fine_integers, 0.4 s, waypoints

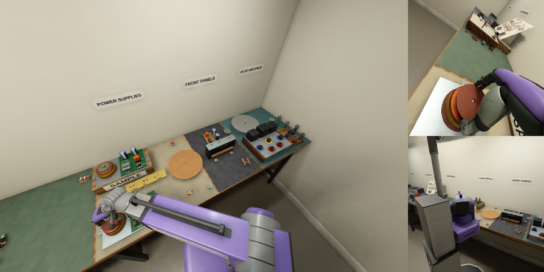R 278 583 72, 0 1 -100, -1 100 1, 76, tips 15 2 122, 24 92 122, 6 93 123, -8 29 66, -17 31 59. Base. Camera 35 159 836, 69 -12 -72, -17 -99 0
27812,58268,7169,-122,31378,98,7616,1541,152,12200,2376,9238,12216,645,9298,12275,-760,2942,6569,-1711,3056,5852,0,0,0

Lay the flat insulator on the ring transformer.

27776,58249,6884,-122,31376,97,6137,1544,944,12203,2371,8588,12307,585,8961,12277,-785,2967,6437,-1651,3062,5925,8,-7,0
